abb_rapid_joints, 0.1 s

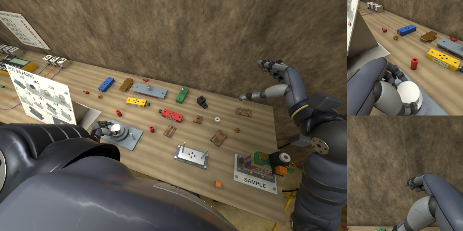R joints 24 23 -18 141 28 -69 63, 478 -52 412, 36 77 -53, 89 -11 43, 96, tips 15 -12 123, 21 106 124, 4 106 125, -13 107 122, -28 104 102. L joints -59 13 31 130 9 -30 85, 252 442 79, 59 -22 -78, -35 -94 1, 31, tips 15 -13 124, 15 -72 126, 6 -45 65, -10 -42 57, -22 -41 52. Torso joints 800. Base. Camera 112 30 678, 48 24 -84, 44 -90 0
T_ROB_R: MoveAbsJ [24.3,22.5,-18.1,141.1,28.3,-69.5,62.6], vmax, fine, tool0;
T_ROB_R: g_MoveTo 96.0;
T_ROB_R: Set_thumb [14.9,-12.0,123.1];
T_ROB_R: Set_index [21.1,105.6,124.2];
T_ROB_R: Set_middle [3.9,106.3,125.3];
T_ROB_R: Set_ring [-12.6,106.7,121.6];
T_ROB_R: Set_little [-28.2,104.4,102.2];
T_ROB_L: MoveAbsJ [-59.5,12.6,30.6,129.9,8.6,-30.1,84.9], vmax, fine, tool0;
T_ROB_L: g_MoveTo 31.0;
T_ROB_L: Set_thumb [14.8,-12.7,124.5];
T_ROB_L: Set_index [14.9,-72.4,125.7];
T_ROB_L: Set_middle [6.4,-45.0,65.0];
T_ROB_L: Set_ring [-10.4,-41.9,57.3];
T_ROB_L: Set_little [-21.8,-41.0,52.1];
Set_torso [800.2];
Set_base [0.0,0.0,0.0];

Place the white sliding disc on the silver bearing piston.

T_ROB_R: MoveAbsJ [24.4,22.6,-17.9,141.1,28.4,-69.5,62.6], vmax, fine, tool0;
T_ROB_L: MoveAbsJ [-59.2,12.0,30.5,130.3,8.0,-30.8,85.0], vmax, fine, tool0;
T_ROB_L: g_MoveTo 15.9;
T_ROB_L: Set_thumb [15.1,-20.9,123.8];
T_ROB_L: Set_index [15.2,-64.2,124.6];
T_ROB_L: Set_middle [6.5,-45.0,64.9];
T_ROB_L: Set_ring [-10.6,-42.1,57.1];
T_ROB_L: Set_little [-21.4,-41.0,52.1];
